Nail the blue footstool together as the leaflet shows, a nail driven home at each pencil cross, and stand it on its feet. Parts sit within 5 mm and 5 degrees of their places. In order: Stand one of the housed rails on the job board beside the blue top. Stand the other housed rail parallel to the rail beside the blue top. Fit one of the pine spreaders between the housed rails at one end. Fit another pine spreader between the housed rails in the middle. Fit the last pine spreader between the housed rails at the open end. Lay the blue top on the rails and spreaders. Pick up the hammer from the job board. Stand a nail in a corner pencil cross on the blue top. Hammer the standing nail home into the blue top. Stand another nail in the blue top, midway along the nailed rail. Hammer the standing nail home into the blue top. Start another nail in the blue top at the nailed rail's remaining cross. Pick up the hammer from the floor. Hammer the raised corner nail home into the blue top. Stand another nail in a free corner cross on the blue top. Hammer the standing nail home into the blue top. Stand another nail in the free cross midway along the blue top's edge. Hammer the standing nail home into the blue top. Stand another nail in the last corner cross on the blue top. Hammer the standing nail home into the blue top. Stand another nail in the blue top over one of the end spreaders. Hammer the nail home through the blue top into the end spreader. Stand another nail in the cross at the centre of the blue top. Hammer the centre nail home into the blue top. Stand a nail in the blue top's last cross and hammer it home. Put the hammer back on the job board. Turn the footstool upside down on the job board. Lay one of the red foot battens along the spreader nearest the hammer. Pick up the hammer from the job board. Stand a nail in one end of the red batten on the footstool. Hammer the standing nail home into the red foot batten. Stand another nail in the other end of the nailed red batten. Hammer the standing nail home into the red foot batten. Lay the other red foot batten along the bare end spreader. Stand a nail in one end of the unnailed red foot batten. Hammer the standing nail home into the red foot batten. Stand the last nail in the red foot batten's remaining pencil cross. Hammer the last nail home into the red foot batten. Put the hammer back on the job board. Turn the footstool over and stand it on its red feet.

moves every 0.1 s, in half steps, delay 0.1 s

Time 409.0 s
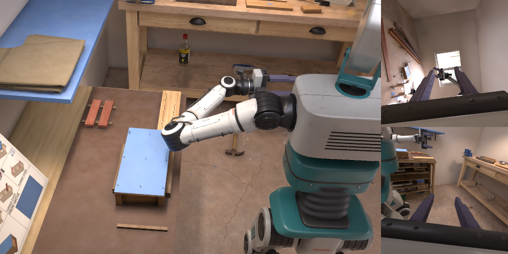C542 R723756543420535549553500585060e758677467 L616727572600500508500400501056e504737511

B568500500
B570500500
B572500500
B573500500
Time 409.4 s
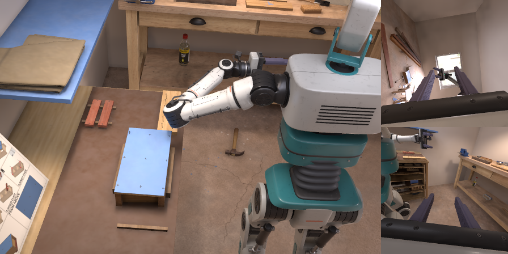C542 R723756574420535549552500585060e759677497 L616727602600500508500400501056e504737541

B574500500
B574500500
B574500500
B574500501
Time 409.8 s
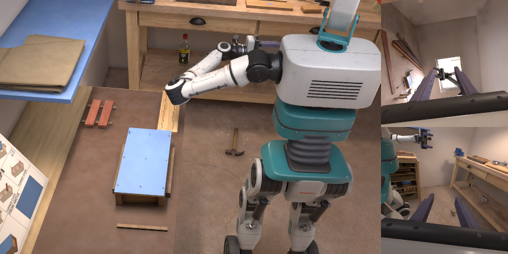C542 R723756606420535549552500585060e759677530 L617727635600500508500400501056e505737574

B574500501
B573500500
B571500500
B569500500
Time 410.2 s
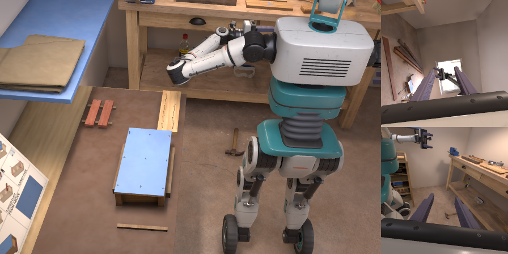C542 R724756638420535549552500585060e759677562 L617727667600500508500400501056e505737605

B568500500
B566500500
B563500500
B560500500
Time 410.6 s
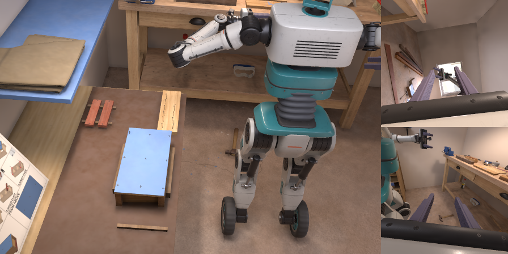C542 R724756668420535549552500585060e759677591 L617727696600500508500400501056e505737634

B557500500
B553500501
B550500501
B546500500
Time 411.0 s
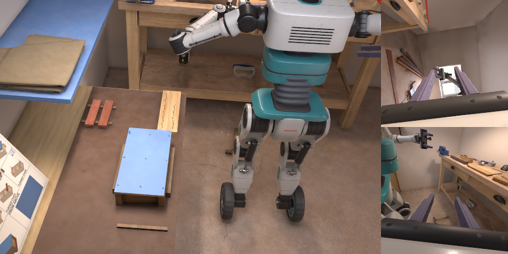C542 R724756692420535549552500585060e760677615 L617727721600500508500400501056e505737658

B542500500
B537500500
B533500500
B528500500
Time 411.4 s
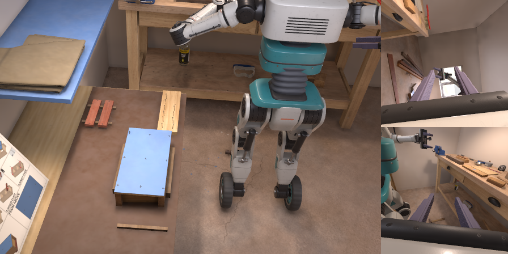C542 R724756710420535549552500585060e760677632 L617727738600500508500400501056e505737675

B523500500
B518500500
B513500500
B508500500
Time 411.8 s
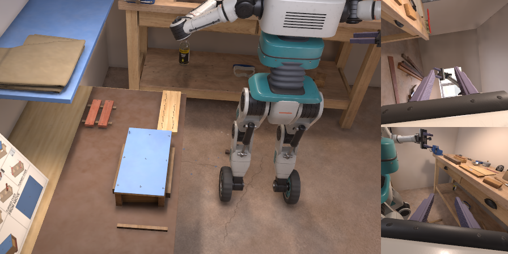C542 R724756720420535549552500585060e760677640 L617727748600500508500400501056e505737683

hold
B501500503
B500500510
B500500517
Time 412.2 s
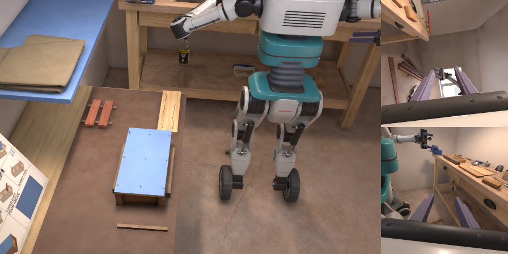C542 R724756721420535548552500586060e760677642 L617727749600500509500400500056e505737682

B500500524
R498500501 L498500501 B501500530
B501500537
B500500543
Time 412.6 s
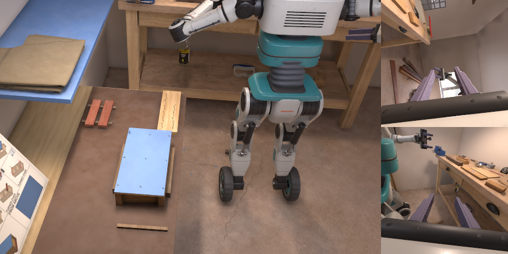C542 R718756729416535542545500589060e761677654 L610727748599500517500400501056e504737671

Le496492499 B500500549
L499500498 B500500554
B500500559
R499500503 B500500564
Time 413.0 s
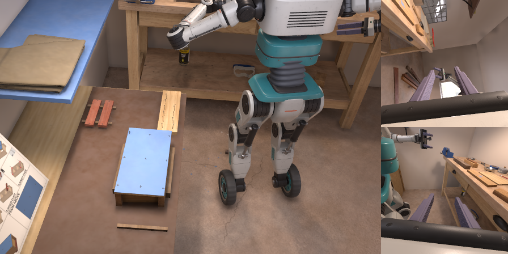C542 R707756741411535528530500595060e761677675 L596727743595500532500400501056e503735650

R498500501500498500500 B500500569
B500500572
R500500500 B500500575
B500500578
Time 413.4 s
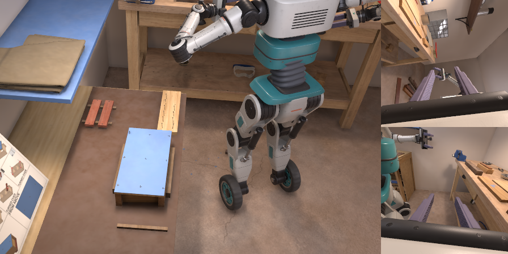C542 R688756755406535508508500600060e755677703 L580727734586500551500400501056e509735622

B500500581
B500500583
B500500584
L499500498 B500500584
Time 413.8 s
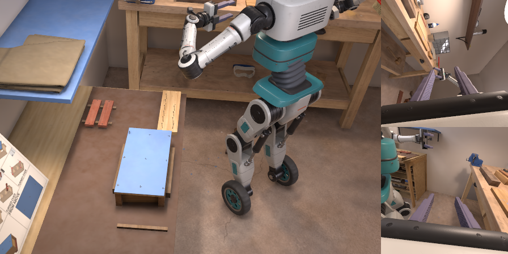C542 R663756766407535484484500599060e740677733 L563727719571500571500400500056e522735593

B500500583
B500500583
B500500582
B500500580
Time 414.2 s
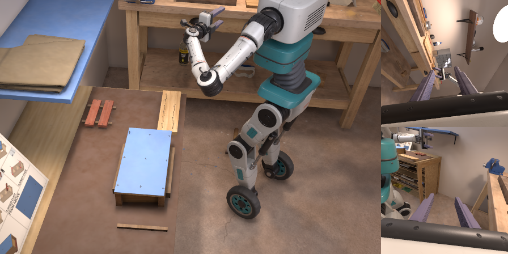C542 R635756771414535462459500591060e719677758 L551727699550500586500400500056e543735567

B500500578
B500500575
L501500502 B500500572
B500500568
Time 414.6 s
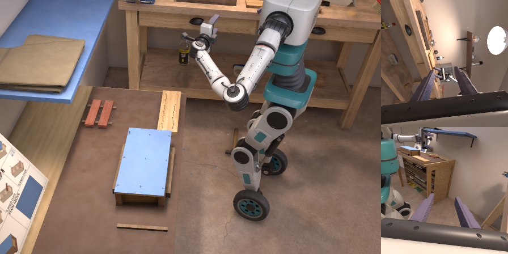C542 R610756768426535443439500579060e694677775 L544727679529500596499400500056e567735549

B500500563
B500500558
B500500553
B500500548
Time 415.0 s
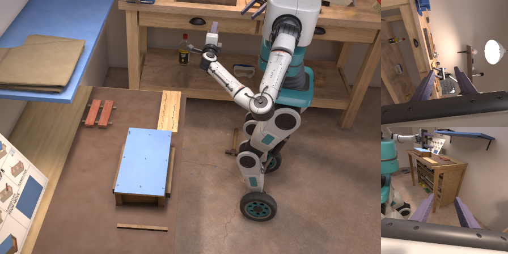C542 R590756762438535430425500566060e673677784 L542727663510500599499400500056e588735539

B500500542
B500500535
R503500501 B500500528
B500500522
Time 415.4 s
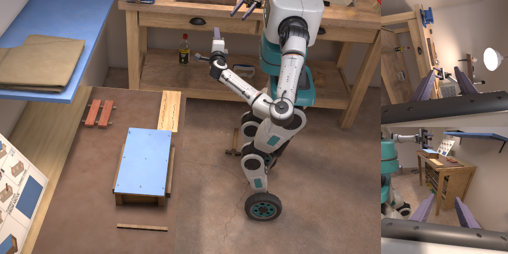C542 R578756756447535423418500557060e659677788 L543727652498500600499400500056e602736535

R501500502500502500500 L501500502 B500500516
L499500503 B500500509
hold
hold
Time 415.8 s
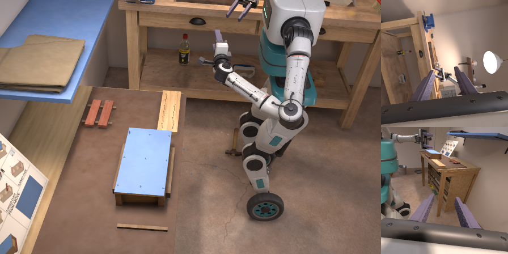C542 R574756754449535421416500554060e655677788 L543727648494500600499400500056e605736534

R502500499
hold
hold
hold
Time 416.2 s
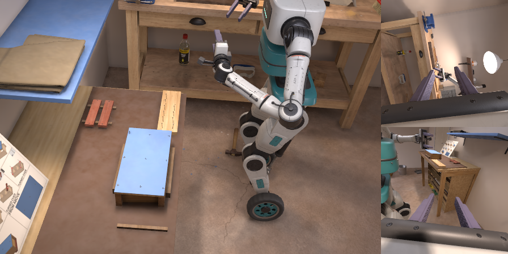C542 R574756754449535421416500554060e655677788 L543727648494500600499400500056e605736534

hold
R502506499501498497500
R505514496505494494500
R508526493506488494500
R512536492510482491500
R516546491512478486500
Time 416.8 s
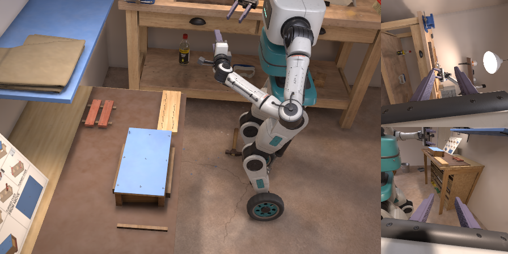C542 R576760753456539419413502549060e651678790 L543727648494500600499400500056e605736534

R520556491515474483500
R525566494520470483500
R527574498522468483500
R525582500524466482500
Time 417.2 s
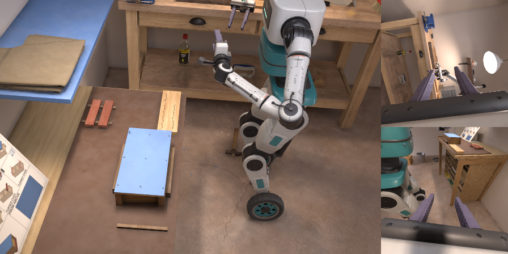C542 R581773752479554418405508530060e641681795 L543727648494500600499400500056e605736534

R524588503526464483500e437532520
R519594509527464487500e438542517
R516600510528464489500e437552514
R507604510529466493500
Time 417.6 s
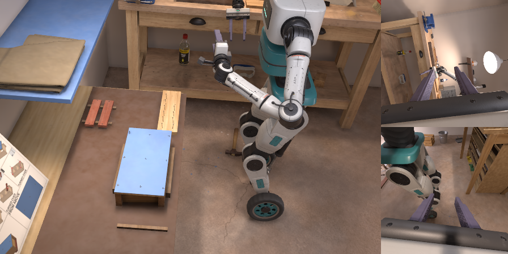C542 R585793753507569428401516506060e628691799 L543727648494500600499400500056e605736534

R502606508529468497500
R491608505528472502500
R485610499527476504500e464584493
R481612493526482509500e477590486
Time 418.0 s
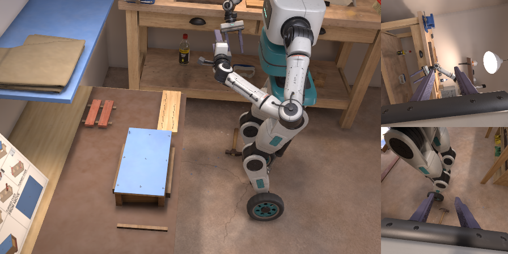C542 R585816754522582447403518487060e618708798 L543727648494500600499400500056e605736534

R482610489523488512500e496592480
R479606486521494514500e504592473
R480602483521498514500e515590468
R484596482521504514500e524584463
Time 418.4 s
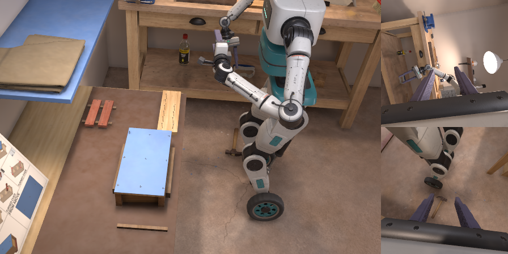C542 R580840751519590462403513482060e618729793 L543727648494500600500400500056e605736534

R491590486519508515500e535578459
R499582492519512515500e543570457
R510576497519516513500e551562455
R520570502520516510500e554554453
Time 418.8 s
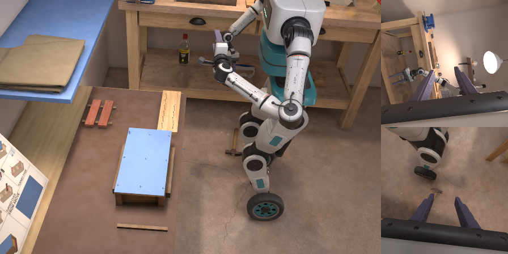C542 R579859748508596474401505490060e627745783 L543727648494500600499400500056e605736534

R530562509519518507500e556546453
R540554513518518505500e556538453
R545548517518518505500e555530455
R547542516516516503500e551522456
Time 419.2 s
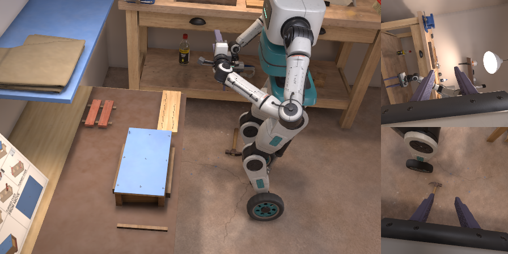C542 R587873750501599486400501504060e639753773 L543727648494500600499400500056e605736534

R550534518515514500500e544516461
R549526516513512500500e540512466
R545520515512510498500e535508470
R535516512510508499500e526506477
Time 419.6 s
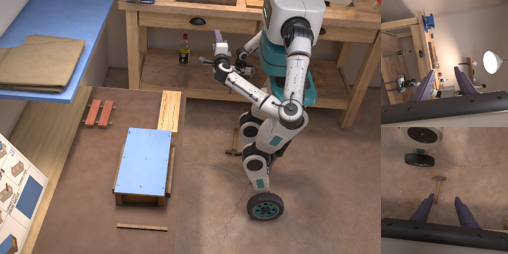C542 R597879754499600496401500515060e648756765 L543727648494500600499400500056e605736534

R526510509506506500500e518504484
R514506504504504499500e512502490
R505502503e503502495
hold
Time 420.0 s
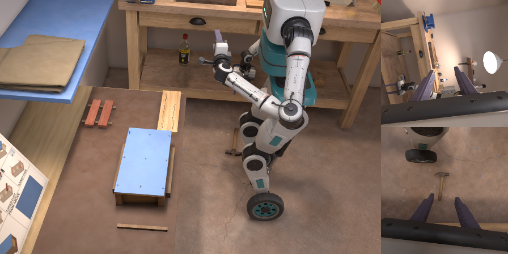C542 R602881755500600500402500519060e650757763 L543727648494500600499400500056e605736534

R500500500
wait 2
R500504500 L500504500
R500510500e502510499 L500510500e500510500
R500516500e503518501 L500518500e500518500
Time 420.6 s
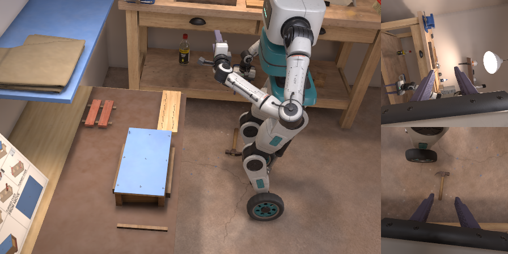C542 R602883755500600500402500519060e650758763 L543728648494500600499400500056e605737535

R502524499e503524501 L500524500e500526500
R500530500e501530502 L500528500e500530500
R499538498e500538500 L500536500e500538500
R500544500e500542500 L500544500e500542500
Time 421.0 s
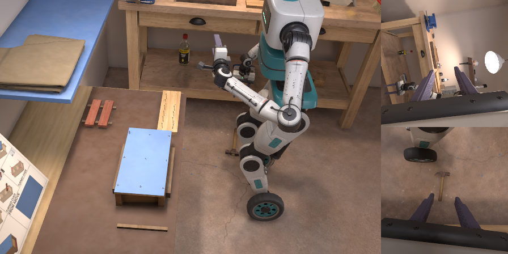C542 R602889755500600500402500519060e650764763 L543735648494500600499400500056e605743535

R500550500e497546497 L500550500e503546501
R500552500e494546495 L500552500e503546503
R500546500e497542499 L500546500e501542502
R500540500e503540501 L500540500e500540500
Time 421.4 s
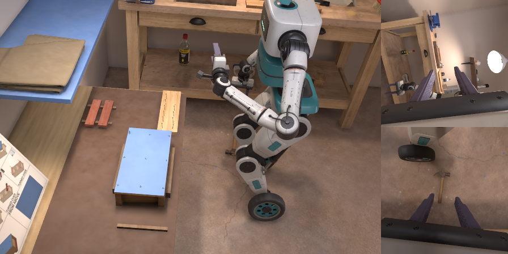C542 R602900755500600500402500519060e649774762 L543745648494500600499400500056e606753535

R498540501e502542499 L500542500e500542500
R501540502e503540501 L500540500e500540500
R500540500e501540502 L500540500e500540500
R500542500e500540500 L500540500e500540500
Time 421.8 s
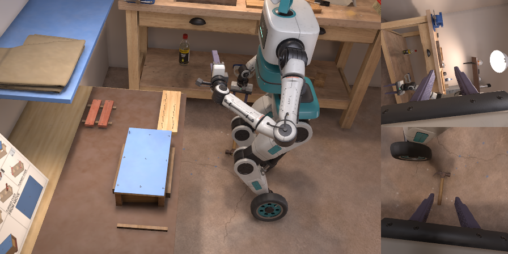C542 R602909755500600500402500519060e649783762 L543754648494500600499400500056e606762535

R500540500e500540500 L500540500e500540500
R500538500e503538501 L500538500e500540500
R500540500e500540500 L500542500e500540500
R500540500e500540500 L500542500e500540500
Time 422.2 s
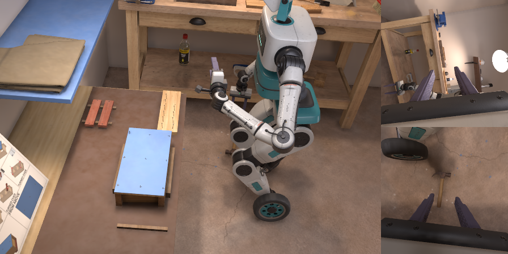C542 R602918755500600500402500519060e649792762 L543763648494500600499400500056e606771535

R500540500e502540499 L500540500e500540500
R501538502e503540501 L500538500e500540500
R500542500e500540500 L500542500e500540500
R500542500e500540500 L500542500e500540500
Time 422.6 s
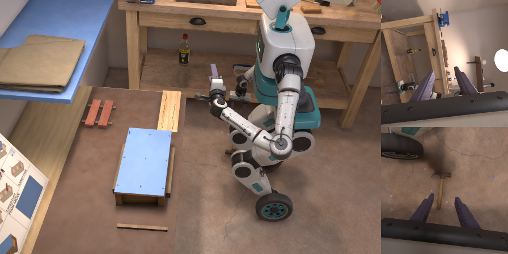C542 R602927755500600500402500519060e649801762 L543772648494500600500400500056e606780535

R500540500e500540500 L500540500e500540500
R500538500e503538501 L500538500e500540500
R500540500e500540500 L500540500e500540500
R500540500e500540500 L500540500e500540500
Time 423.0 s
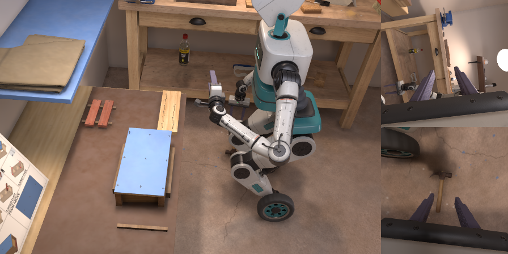C542 R602936755500600500402500519060e649810762 L543781648494500600499400500056e606789535

R500538500e501540502 L500538500e500538500
R500540500e500540500 L500540500e500540500
R500542500e500540500 L500542500e500540500
R499542498e500542500 L500542500e500540500
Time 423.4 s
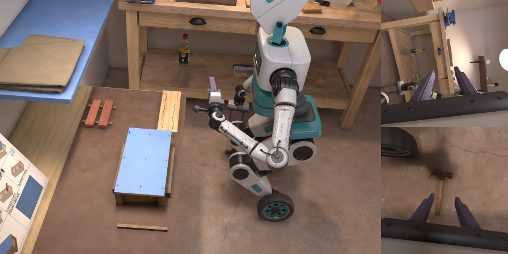C542 R602945755500600500402500519060e649819762 L543790648494500600499400500056e606798535

R500540500e503540501 L500540500e500540500
R500540500e502540499 L500540500e500542500
R501540502e503540501 L500538500e500540500
R500542500e500542500 L500542500e500540500
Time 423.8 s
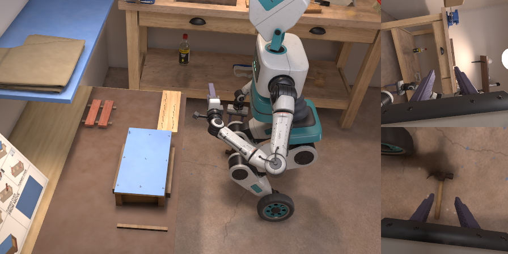C542 R602953755500600500402500519060e649828762 L543799648494500600499400500056e606807535

R500542500e500540500 L500542500e500540500
R500540500e500540500 L500540500e500540500
R500540500e501540502 L500540500e500540500
R500536500e503538501 L500538500e499540498
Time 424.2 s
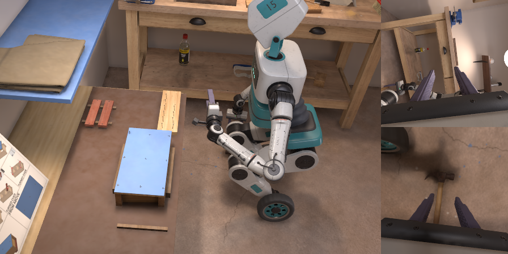C542 R602962755500600500402500519060e649837762 L543808648494500600499400500056e606816535

R500532500e505536503 L500532500e497536499
R500526500e506530505 L500524500e497530497
R500518500e503520503 L500518500e497522499
R500510500e501510502 L500510500
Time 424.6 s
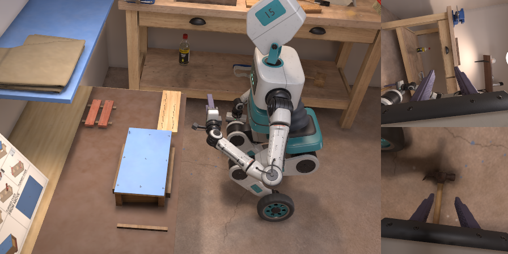C542 R602968755500600500402500519060e650843763 L543813648494500600499400500056e605822534

Re499504498
hold
hold
hold
R506520498500500500497
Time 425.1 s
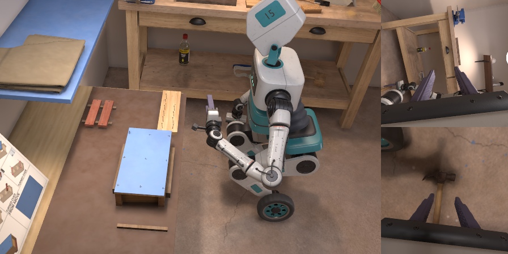C542 R602968755500600500402500519060e650844763 L543814648494500600500400500056e605823534

R513540496500498500493
R520556496
R520562498
R516558497500498500500
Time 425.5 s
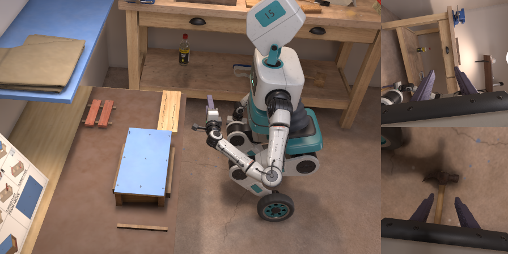C542 R605978755500600500402500518053e646849758 L543814648494500600499400500056e605823534

R508548498
R502542499
R502538499
R500522500
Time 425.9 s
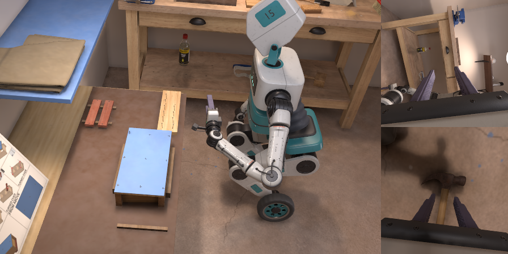C542 R607988754500600500401500517053e639854753 L543814648494500600499400500056e605823534

hold
hold
hold
R501502502
R501506502
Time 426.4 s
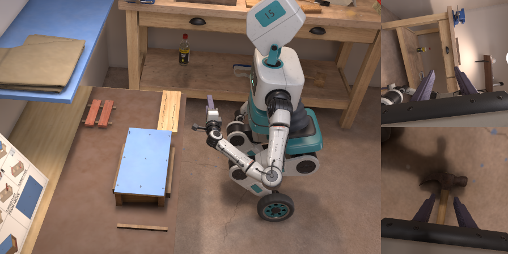C542 R607990754500600500401500517053e638854752 L543814648494500600499400500056e605823534

R500508500
R500510500
R500510500
R500510500
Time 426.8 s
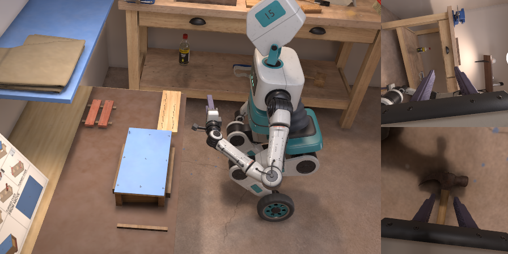C542 R607992754500600500402500517053e635855751 L543814648494500600499400500056e605823534

R503510501
R503510501
R500510500
R500510500
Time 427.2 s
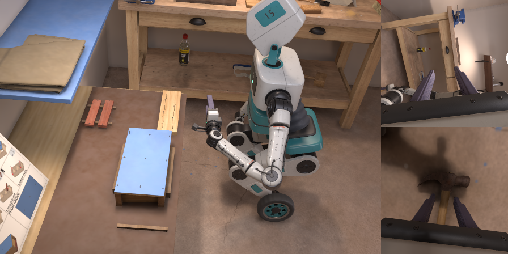C542 R607994755500600500401500517053e633856749 L543814648494500600499400500056e605823534

R500510500501502502500
hold
R501502502500500500500
hold
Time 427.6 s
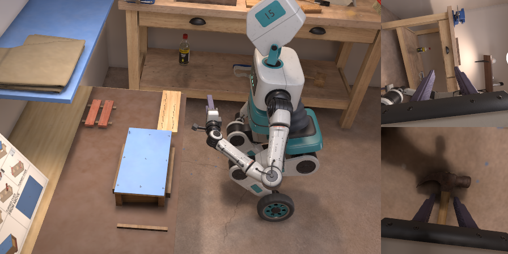C542 R607996755499600500402499518053e631857748 L543814648494500600499400500056e605823534

hold
R500500500500500500460
R500500500500500500460
R500500500500500500460
hold
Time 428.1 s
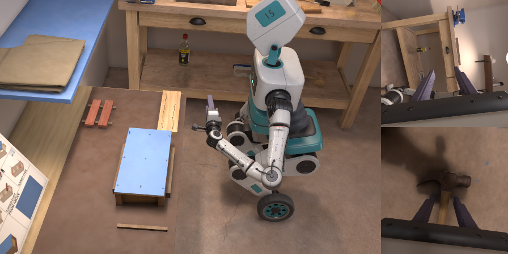C542 R607996755500600500402499518036e631857748 L543814648494500600499400500056e605823534

R500500500500500500464
hold
R502498499
R501484497
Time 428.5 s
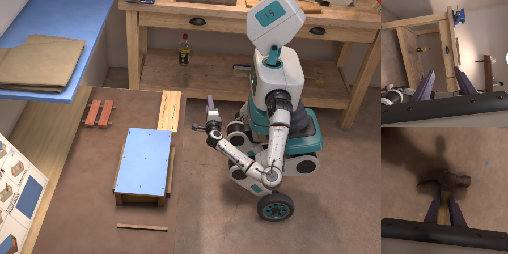C542 R607996755499600500402499518024e631857748 L543814648494500600499400500056e605823534

R499466498
R499456503
R498448501498500501500
R500440500
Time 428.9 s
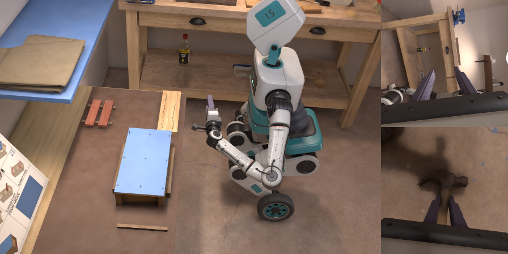C542 R607987755500600500402500518024e641852754 L543814648494500600499400500056e605823534

R498436501e550466530
R499438496
R498446501
R499468498
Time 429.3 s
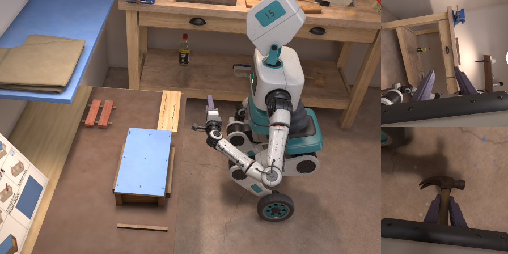C542 R607974755500600500402500518024e650845760 L543814648494500600499400500056e605823535

R500488500
hold
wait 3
R499494498 L500498500
R499490498 L500494500
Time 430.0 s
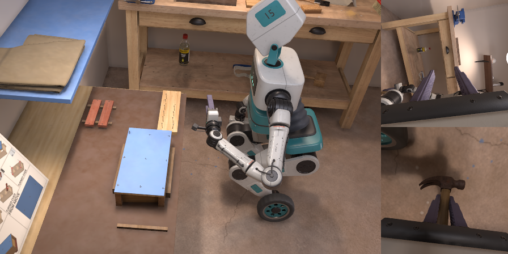C542 R607973755500600500402500518024e651844761 L543814648494500600499400500056e605823534

R500482500e501484502 L500486500e500486500
R501476502e498474501 L500478500e500476500
R498470501498500501500e498468501 L500472500e503470501
R499462498e501464502 L500468500e500466500
